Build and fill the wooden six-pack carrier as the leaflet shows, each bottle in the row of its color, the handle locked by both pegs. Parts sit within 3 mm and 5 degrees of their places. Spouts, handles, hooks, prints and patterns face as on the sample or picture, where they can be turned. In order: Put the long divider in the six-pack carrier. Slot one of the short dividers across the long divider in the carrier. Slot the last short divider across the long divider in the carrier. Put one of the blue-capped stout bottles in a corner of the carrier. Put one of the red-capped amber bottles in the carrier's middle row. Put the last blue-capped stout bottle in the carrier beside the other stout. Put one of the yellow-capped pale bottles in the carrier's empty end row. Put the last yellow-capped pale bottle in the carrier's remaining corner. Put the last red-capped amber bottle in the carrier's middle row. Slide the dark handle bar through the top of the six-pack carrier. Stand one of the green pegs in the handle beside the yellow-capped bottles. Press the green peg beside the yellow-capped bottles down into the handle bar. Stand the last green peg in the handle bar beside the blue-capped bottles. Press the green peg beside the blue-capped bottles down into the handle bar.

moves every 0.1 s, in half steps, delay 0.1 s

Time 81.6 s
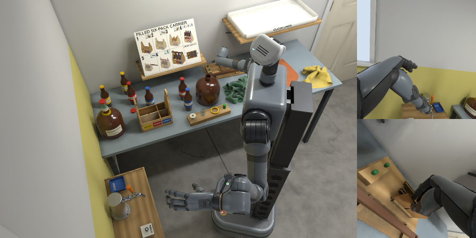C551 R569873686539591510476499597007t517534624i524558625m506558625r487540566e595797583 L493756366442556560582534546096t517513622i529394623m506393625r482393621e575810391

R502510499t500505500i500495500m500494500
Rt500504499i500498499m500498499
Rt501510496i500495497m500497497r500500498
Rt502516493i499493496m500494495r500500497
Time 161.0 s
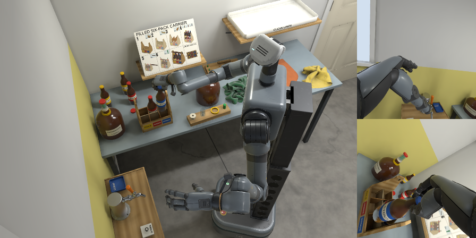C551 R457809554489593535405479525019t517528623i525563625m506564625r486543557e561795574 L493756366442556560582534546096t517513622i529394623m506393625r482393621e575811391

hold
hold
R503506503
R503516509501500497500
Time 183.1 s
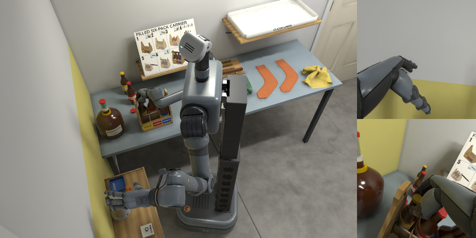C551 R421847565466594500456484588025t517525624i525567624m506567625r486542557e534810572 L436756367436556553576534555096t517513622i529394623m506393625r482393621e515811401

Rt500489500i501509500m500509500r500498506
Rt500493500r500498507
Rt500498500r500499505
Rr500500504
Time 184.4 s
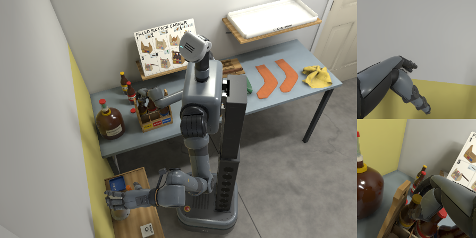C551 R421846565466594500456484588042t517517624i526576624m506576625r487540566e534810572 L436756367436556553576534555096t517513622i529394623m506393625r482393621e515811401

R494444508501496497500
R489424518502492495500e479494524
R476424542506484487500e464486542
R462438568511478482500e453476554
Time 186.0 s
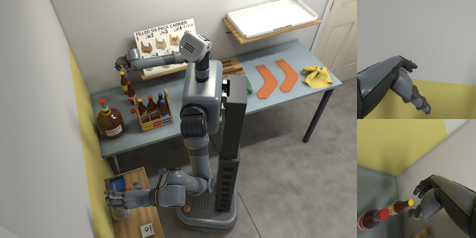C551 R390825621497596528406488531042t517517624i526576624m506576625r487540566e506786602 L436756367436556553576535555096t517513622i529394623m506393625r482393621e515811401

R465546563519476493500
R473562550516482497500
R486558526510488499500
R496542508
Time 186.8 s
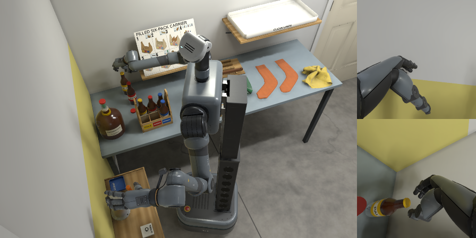C551 R383838635495591541401489513042t517517624i526576624m506576625r487540566e497785600 L436756367436556553576535555096t517513622i529394623m506393625r482393621e515811401

hold
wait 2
R499510496t500505500i500496500m500495500
R498522494
R497536497t500505500i500496500m500495500
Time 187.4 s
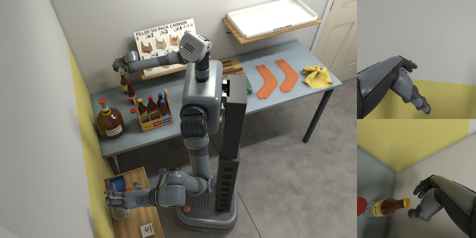C551 R382839634495591541401489513040t517518624i526575624m506575625r487540566e496786600 L436756367436556553576535555096t517513622i529394623m506393625r482393621e515811401

R498544501t500504500i500496500m500494500
R500540500498500501500t500504500i500496500m500494500
R500528500t500504500i500496500m500494500
R502514499t500505500i500496500m500499500
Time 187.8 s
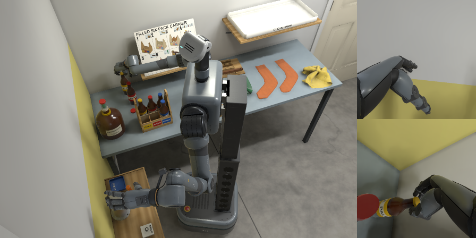C551 R382847634495591540401489513028t517524624i526569624m506568625r487540566e495789597 L436756367436556553576534555096t517513622i529394623m506393625r482393621e515811401

Rt500505500i500496500
R502500499t500505500i500496500
Rt500504499i500498500m500495499
Rt502515495i499493498m500489496r500500498
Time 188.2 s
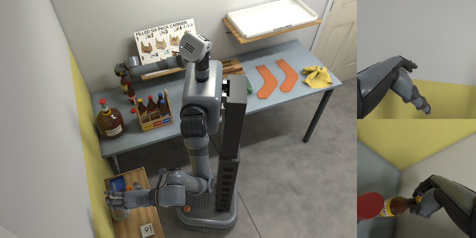C551 R382849634495592540401489513022t517528624i525566625m506567625r487540566e495789596 L436756367436556553576534555096t517513622i529394623m506393625r482393621e515811401

Rt503524491i499488496m500485494r500500497
Rt503527490i499487496m500485494r500500497
R500500500t503527490i499486496m500485494r500500497
Rr500500497
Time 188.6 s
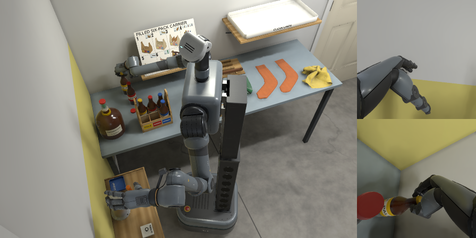C551 R382849634495592540401489513019t517530623i525565624m506565625r487540564e495789596 L436756367436556553576534555096t517513622i529394623m506393625r482393621e515811401

Rr500500497
R500498500r500500497
R500488500
R500470500r500501498
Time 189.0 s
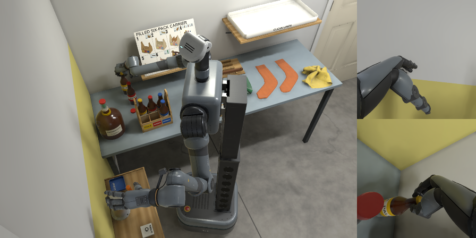C551 R382849634495592540401489513019t517530623i525565625m506565625r487541560e495789596 L436756367436556553576534555096t517513622i529394623m506393625r482393621e515811401

R500436500
R500408500e513462531
R501388497r500501498
R502382493
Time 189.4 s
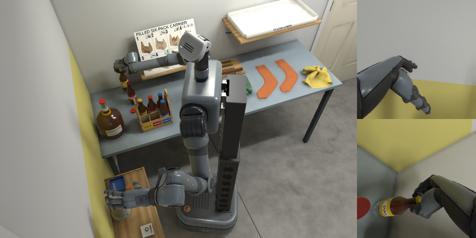C551 R382836634495592540401489513019t517530623i525564625m506565625r487542558e497783602 L436756367436556553576534555096t517513622i529394623m506393625r482393621e515811401

R502380489501496502500
R504386480500490500500
R505390465500484500500
R508398451502476499500
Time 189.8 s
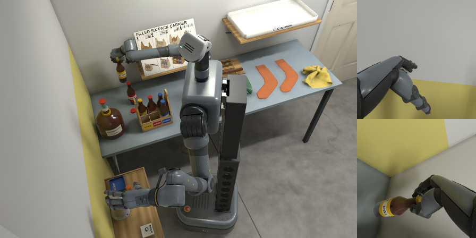C551 R382815632493592540401489510019t517530623i525564625m506565625r486542556e499776606 L436756367436556553576534555096t517513622i529394623m506393625r482393621e515811401

R510412437502468499500
R511426427500464500500
R511444422500462500500
R511458422500462500500e517470511
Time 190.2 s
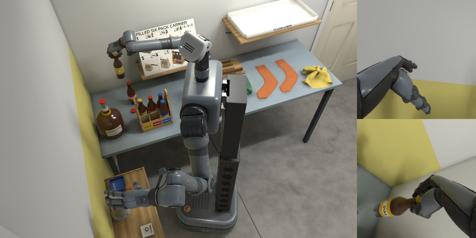C551 R384796619485591538401489488019t517530623i525564625m506565625r486542556e503767611 L436756367436556553576534555096t517513622i529394623m506393625r482393621e515811401

R510466425500462500500e514472510
R512470426498462501500
R515472427498462501500
R517470428500460500500
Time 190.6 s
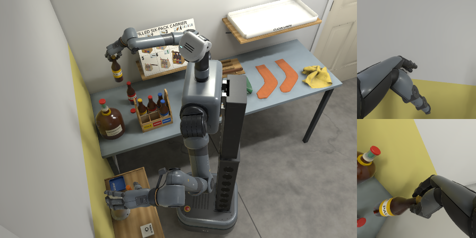C551 R386789603475591532409489461019t517530623i525564625m506565625r486542556e506762613 L436756367436556553576534555096t517513622i529394623m506393625r482393621e515811401

R523470431500460500500
R528470433500462500500
R531472436498462501500
R534470440498462501500
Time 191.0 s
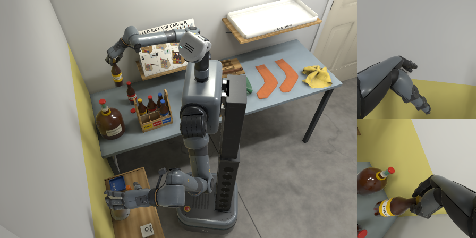C551 R390783588467591524424489436019t517530623i525564625m506565625r486542556e508758614 L436756367436556553576534555096t517513622i529394623m506393625r482393621e515811401

R537470443500462500500
R542470443500462500500
R545472446499462498500
R550472449499462498500
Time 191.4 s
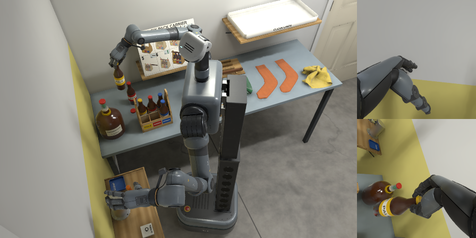C551 R399777573461591512448489415019t517530623i525564625m506565625r486542556e511756614 L436756367436556553576534555096t517513622i529394623m506393625r482393621e515811401

R553470450500460500500
R556470453498462501500
R559472456497462499500
R561476458499462498500
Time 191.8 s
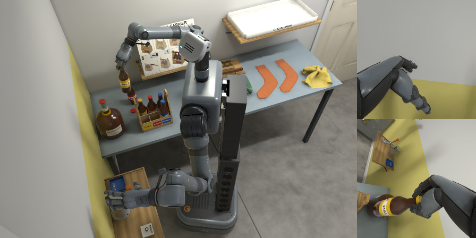C551 R408772563459591501471488405019t517530623i525564625m506565625r486542556e512757614 L436756367436556553576534555096t517513622i529394623m506393625r482393621e515811401

R563482455499462498500
R561490456499462498500e501512497
R560510458499462498500e505518496
R558534459499464498500e511528494
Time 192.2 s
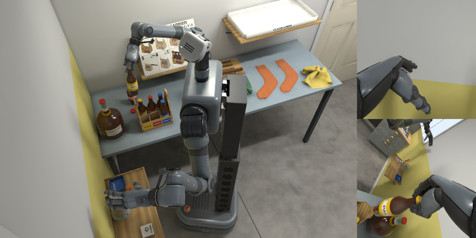C551 R423768552461591488503489401019t517530623i525564625m506565625r486542556e513761613 L436756367436556553576534555096t517513622i529394623m506393625r482393621e515810401

R548566468499470498500e521534493
R533590478499480498500
R517604488500488500500
R507606495
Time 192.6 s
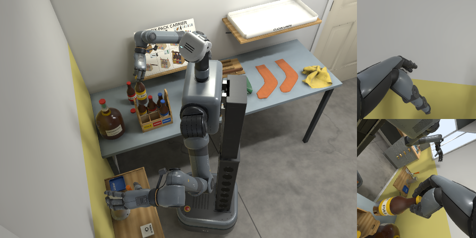C551 R432782546464592481521488403019t517529623i525564625m506565625r486542556e517767612 L436756367436556553576534555096t517513622i529394623m506393625r482393621e515811401

R502598499
R500588500
R502562499
R503536501500500500500
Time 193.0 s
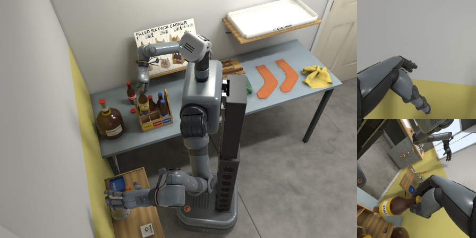C551 R433806545465591480523488403019t517529623i525564625m506565625r486542556e522775609 L436756367436556553576534555096t517513622i529394623m506393625r482393621e515811401

R503514501
hold
hold
hold
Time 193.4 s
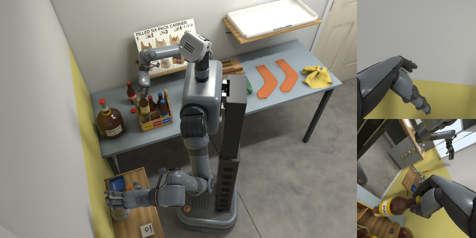C551 R433809545465591480523488403019t517529623i525564625m506565625r486542556e523776609 L436756367436556553576534555096t517513622i529394623m506393625r482393621e515811401

hold
hold
R498504505
R492512513e498498501
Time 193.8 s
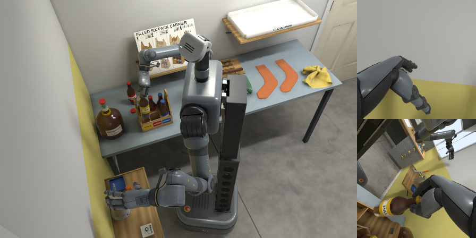C551 R433809545465591480523488403019t517529623i525564625m506565625r486542556e523776609 L436756367436556553576534555096t517513622i529394623m506393625r482393621e515811401

R488522521e496500499
R486528526
R487534524
R489534518
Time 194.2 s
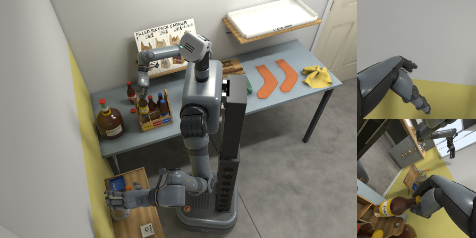C551 R430814549465592480523488403019t517529623i525564625m506565625r486542556e522776608 L436756367436556553576534555096t517513622i529394623m506393625r482393621e515811401

R495536510
R499534503
R500528500
R502520499
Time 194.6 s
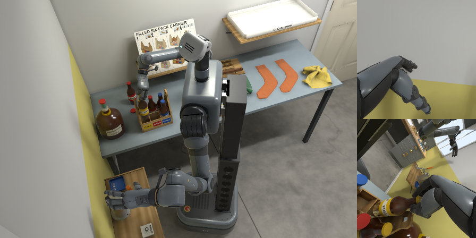C551 R428824552465591480523488403019t517529623i525564625m506565625r486542556e521780607 L436756367436556553576534555096t517513622i529394623m506393625r482393621e515811401

R501518497
R500516500
R500512500
R502508499
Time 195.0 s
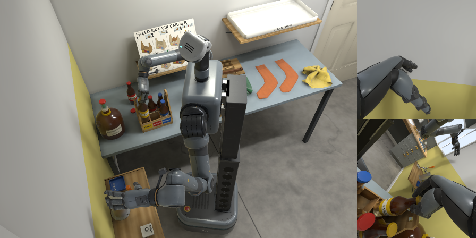C551 R428828552465592480523488403019t517529623i525564625m506565625r486542556e521781606 L436756367436556553576534555096t517513622i529394623m506393625r482393621e515811401

R502504499
hold
Rt502527490i499486495r500501500
hold
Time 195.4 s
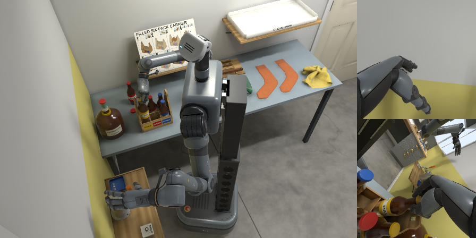C551 R428830552465592480523488403019t517529623i525564625m506565625r486542556e521782606 L436756367436556553576534555096t517513622i529394623m506393625r482393621e515811401

hold
hold
R499506496
R497516492501500497500
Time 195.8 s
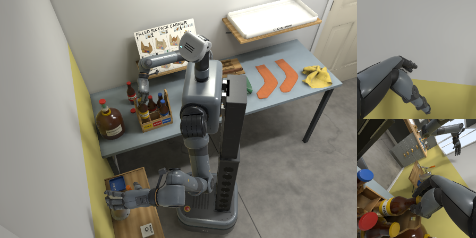C551 R428830552465592480523488403018t517529623i525564624m506565625r486543556e521781606 L436756367436556553576534555096t517513622i529394623m506393625r482393621e515811401

R497526491503500497500
R495534493505500496500
R499542496
R501542497
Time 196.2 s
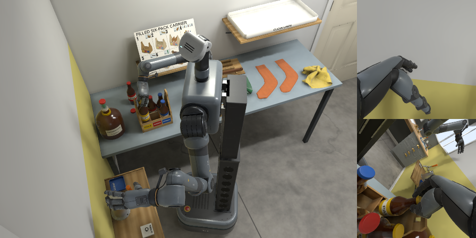C551 R428836550467593482523490403018t516529623i525564624m506565625r486543556e519784605 L436756367436556553576534555096t517513622i529394623m506393625r482393621e515811401

R502538499
R501530502500502500500
R500522500
R502514499
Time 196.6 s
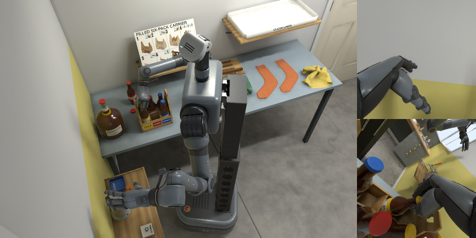C551 R428845550467593483523490403018t516529623i525564624m506565625r486543556e518787602 L436756367436556553576534555096t517513622i529394623m506393625r482393621e515811401

R502504499
R502500499
hold
hold
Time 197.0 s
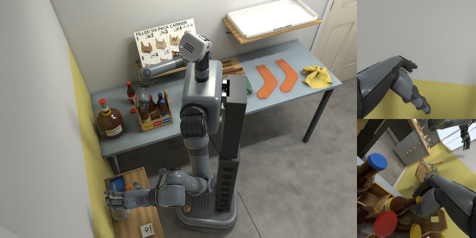C551 R428847550467593483523490403019t516529623i525564624m506565625r486543556e519788602 L436756367436556553576534555096t517513622i529394623m506393625r482393621e515811401

hold
R500500500t501514496i500493498m500493497
Rt501500500i500499500m500499500
Rt500499500i500501500m500501500
Rt500499500i500502500m500502500
Rt500499500i500502500m500502500
Rt500498500i500503500m500503500
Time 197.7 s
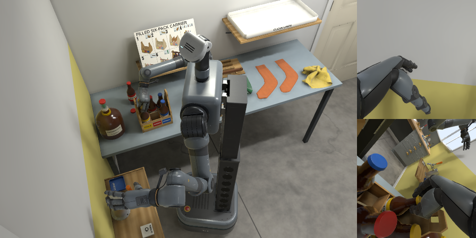C551 R428847550467593483523490403023t517527624i525566625m506566625r486543556e519788602 L436756367436556553576535555096t517513622i529394623m506393625r482393621e515811401

Rt500492500i501509500m500507500r500498504
Rt500489499i501509500m500509499r500497506
Rt500493500m500506499r500498507
Ri500502500r500499506
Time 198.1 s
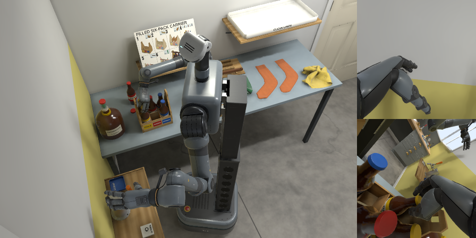C551 R428847550467593483523490403037t517520624i526574625m506573625r487541560e519788602 L436756367436556553576534555096t517513622i529394623m506393625r482393621e515811401

Rr500500504
Rt500501500
Rr500500501
Rr500500501
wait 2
R500488500
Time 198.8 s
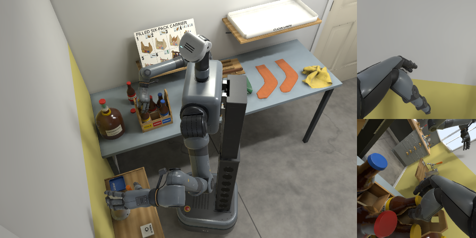C551 R428847550467593483523490403042t516517624i526576625m506576624r487540567e519788602 L436756367436556553576534555096t517513622i529394623m506393625r482393621e515811401

R500470500
R499444503
R496422508500504500500
R490410520499516498500
